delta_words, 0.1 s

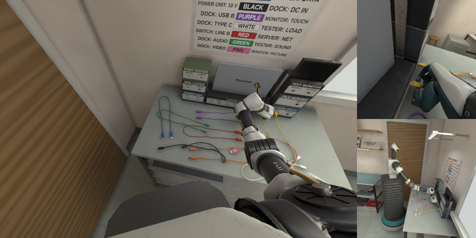R 498 662 543, 14 91 40, 97 -4 -23, 9, tips 13 30 106, 18 63 109, 7 45 63, -10 41 56, -22 42 51. Base. Head -13 52. Camera 1490, 0 80 60, 100 0 0

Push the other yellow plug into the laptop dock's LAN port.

R left 4 down 4 near 17 close 1t500501500i500500500m500500503r500499502l501499501 B500500500 E500500
